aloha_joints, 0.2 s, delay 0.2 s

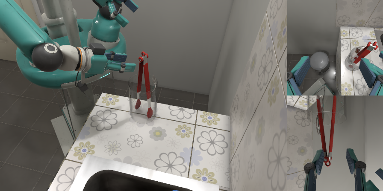R joints -9 35 90 54 60 68, 529 43 254, 0 91 -42, -100 0 -1, 47. L joints -51 11 113 -62 86 -69, 412 128 330, 54 53 -65, 70 -71 0, 96. Torso joints 491. Camera 1067 -202 694, -62 35 -70, 50 87 -1
[-0.883, 0.198, 1.972, -1.075, 1.509, -1.203, 1.00, -0.160, 0.603, 1.572, 0.939, 1.055, 1.193, 0.49, 0.491]

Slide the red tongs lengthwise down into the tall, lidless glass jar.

[-0.883, 0.198, 1.972, -1.075, 1.509, -1.203, 1.00, -0.087, 0.522, 1.486, 0.860, 1.213, 1.292, 1.00, 0.491]
